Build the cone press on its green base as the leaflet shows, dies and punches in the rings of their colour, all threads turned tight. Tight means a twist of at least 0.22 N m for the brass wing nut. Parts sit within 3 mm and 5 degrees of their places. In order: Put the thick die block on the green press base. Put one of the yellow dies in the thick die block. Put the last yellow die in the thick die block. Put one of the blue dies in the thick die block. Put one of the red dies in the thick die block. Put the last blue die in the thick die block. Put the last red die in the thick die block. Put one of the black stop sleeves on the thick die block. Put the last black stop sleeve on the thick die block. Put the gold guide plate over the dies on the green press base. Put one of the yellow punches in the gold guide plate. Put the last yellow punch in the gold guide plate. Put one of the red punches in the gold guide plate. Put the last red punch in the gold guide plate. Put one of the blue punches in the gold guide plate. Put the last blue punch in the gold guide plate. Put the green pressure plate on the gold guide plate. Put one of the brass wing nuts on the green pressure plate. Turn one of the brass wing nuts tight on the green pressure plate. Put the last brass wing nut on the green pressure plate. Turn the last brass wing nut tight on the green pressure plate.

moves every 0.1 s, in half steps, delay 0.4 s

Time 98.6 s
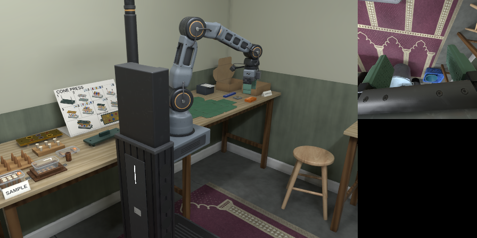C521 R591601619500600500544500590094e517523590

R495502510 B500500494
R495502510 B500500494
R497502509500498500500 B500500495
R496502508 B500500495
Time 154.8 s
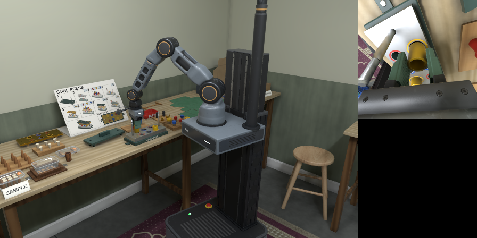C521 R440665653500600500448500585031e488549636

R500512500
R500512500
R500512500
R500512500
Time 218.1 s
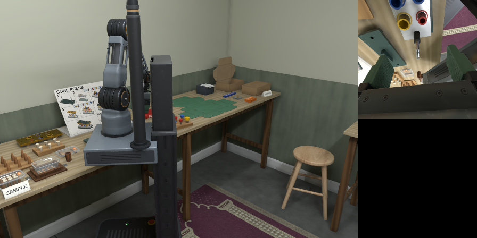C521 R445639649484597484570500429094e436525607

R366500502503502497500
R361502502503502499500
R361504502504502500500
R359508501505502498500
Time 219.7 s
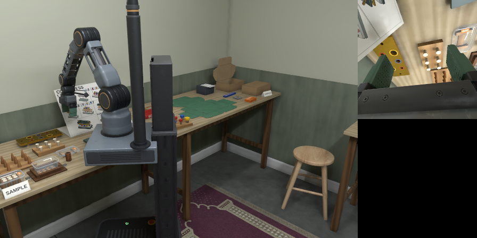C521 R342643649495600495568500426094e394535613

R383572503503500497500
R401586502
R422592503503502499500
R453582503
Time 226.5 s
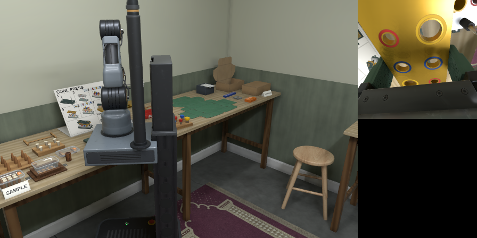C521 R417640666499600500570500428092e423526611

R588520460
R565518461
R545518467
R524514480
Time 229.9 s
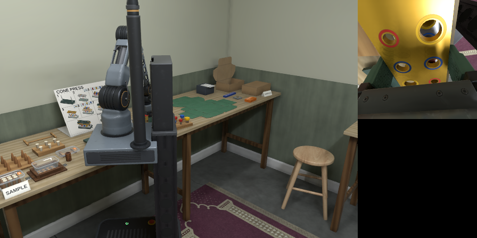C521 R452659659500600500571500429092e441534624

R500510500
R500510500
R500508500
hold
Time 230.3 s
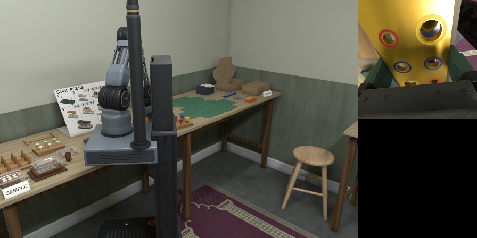C521 R452662659500600500571500430092e442536626

hold
R500504500500500500510
hold
R500502500
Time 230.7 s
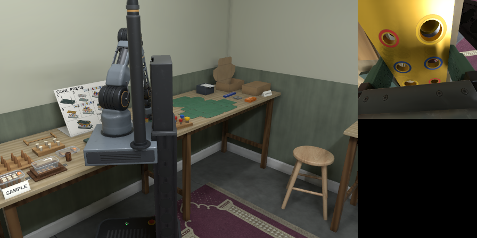C521 R452664659500600500571500429092e443537628

R500494500
R500482500
R501470498
R500468500
R498480499
hold
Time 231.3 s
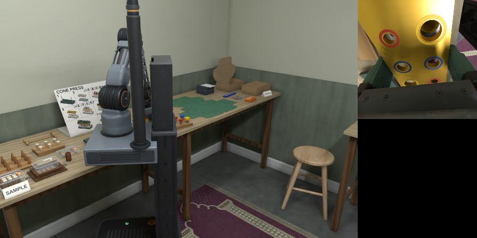C521 R452662659500600500571500429094e442536626

R500502500
hold
R497500501
R486486507500492500500
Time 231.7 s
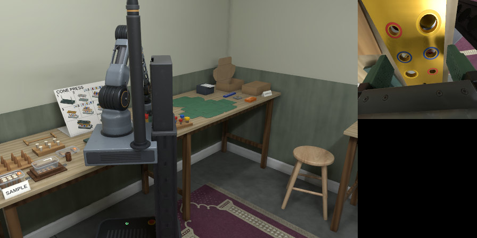C521 R452657659500600500571500429094e441533622

R469470515500480500500
R443458530500460500500
R421452540500442500500
R407452547500428500500
R405454548500422500500
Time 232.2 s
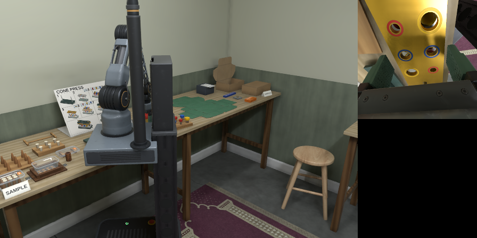C521 R451656660500600500572500431094e440532622

R403460547499424502500
R408466545499434502500
R427482538499454502500
R449494528500472500500
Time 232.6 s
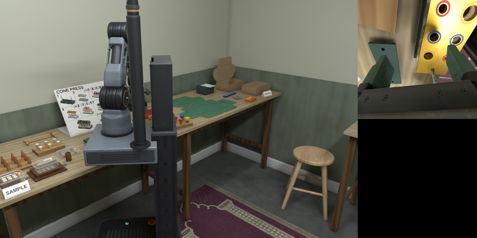C521 R437646667501600500593499462094e431529617

R474502515
R491502505502496501500
hold
hold
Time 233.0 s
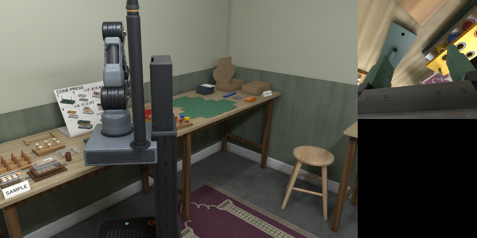C521 R417639676500600500600500510094e424530618

hold
B493500499
B482500498
B470500496
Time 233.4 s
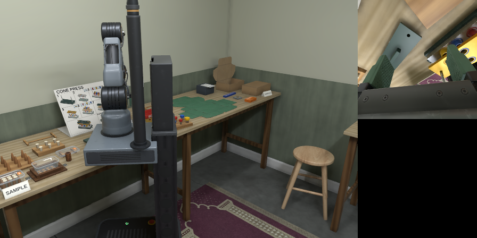C521 R415639677500600500599500513094e423530618

B460500493
B450500491
B442501490
B436501490
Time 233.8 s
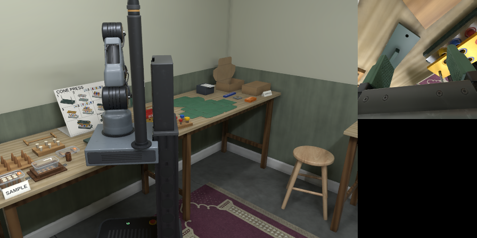C521 R418639677501600500599499513094e426530619

B432501491
B431500492
B431501491
B435501490
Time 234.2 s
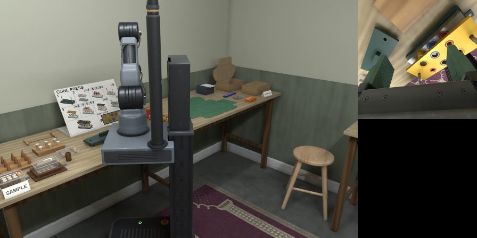C521 R440639679500600500599500511094e447530620

B440501491
R498502499 B447500494
B456500494
B467500495
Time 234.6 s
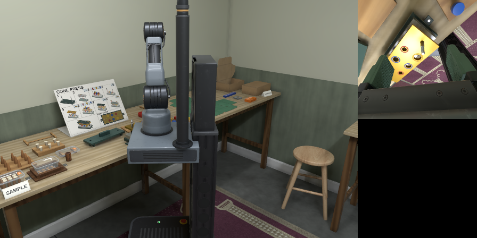C521 R475639681500600500600500507094e483530622

B478500496
hold
hold
hold
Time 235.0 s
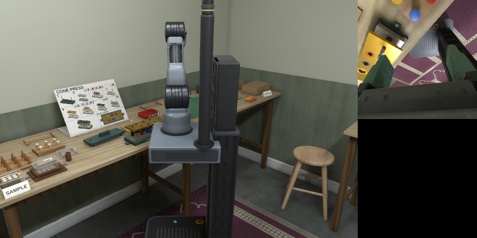C521 R496639681500600500600500506094e499530622

hold
hold
R489510513500496500460
R476522527500488500460
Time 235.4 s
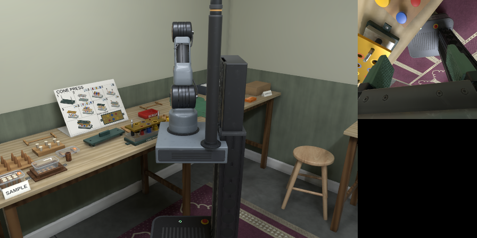C521 R502639681500600500600500505094e505530622

R461544546500476500460
R450566559500466500500
R446580564500460500460
R449582561500460500467
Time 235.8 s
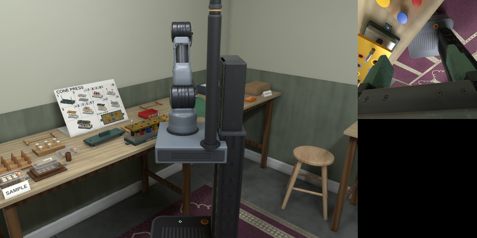C521 R501639682500600500600500506094e505530623

R463568546502468501500
R475550529502480501500
R489528513
hold
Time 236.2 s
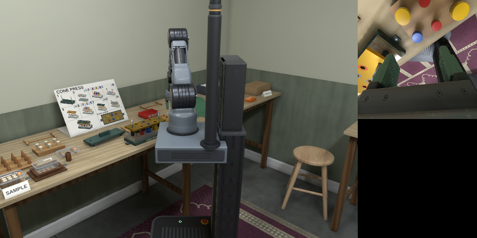C521 R492651693501600500596500528066e500540637

hold
R500500500
hold
hold
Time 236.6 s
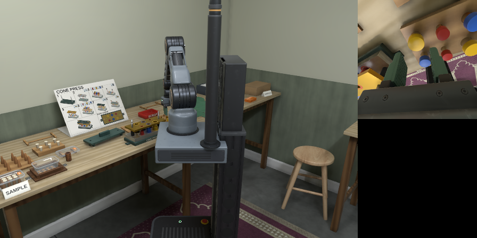C521 R486661700500600500590500543042e496549646

R496508505
R494514511499500502500
R494522511
R499528504
R500536500
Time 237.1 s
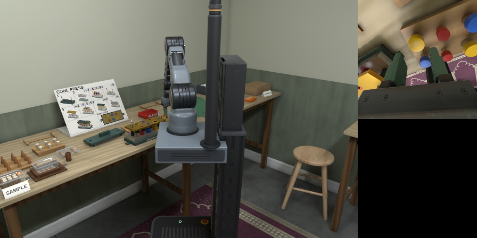C521 R486661700500600500590500543042e496549646

R500538500
R500532500
R500522500
R500512500
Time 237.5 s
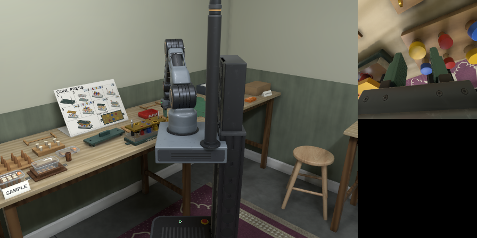C521 R485666702499600500590500543042e496552648

hold
hold
hold
R500502500500500500460
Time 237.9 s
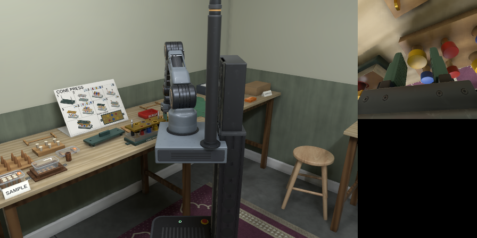C521 R485671702499600500590500543042e495556651

R500502500500500500460
R500502500500500500460
R500502500500500500463
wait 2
R501490498
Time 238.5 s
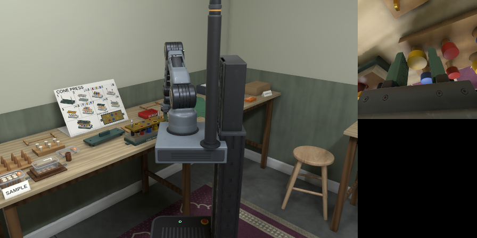C521 R485672702499600500590500543033e495556651

R501468498
R499442497
R497424497
R493406489500498500500
R487390476
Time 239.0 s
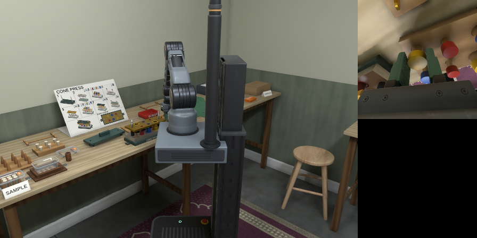C521 R485669702499600500590500543031e496554650

R477384456500496500500
R466392435498496499500
R456412415498496499500
R446436399498496499500
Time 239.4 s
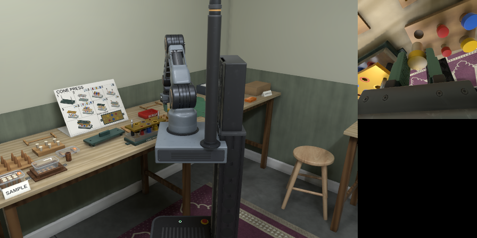C521 R484653700499600500590500543031e496546643

R443468391500496500500
R442498393
R453522411497498501500
R467536442
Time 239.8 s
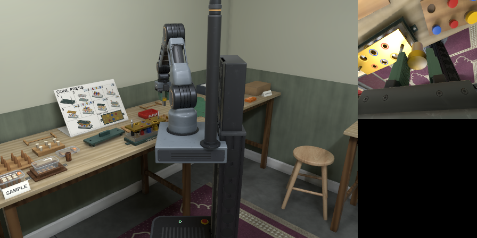C521 R477632686500600501589500546031e496532625

R483534471
R493520489500500500500
hold
hold
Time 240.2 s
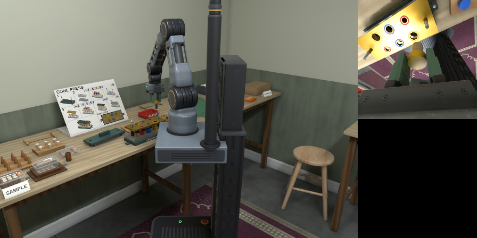C521 R466632666500600500588500547031e495526610

hold
R502528501
R503554499
R504568499
R503560499
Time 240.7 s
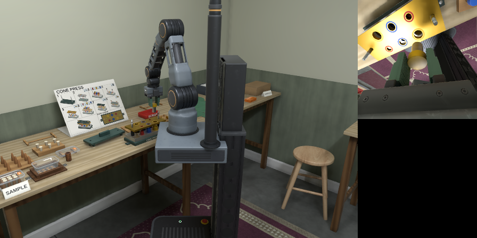C521 R465635663500600500588500547031e494526611

R503538499
hold
hold
hold
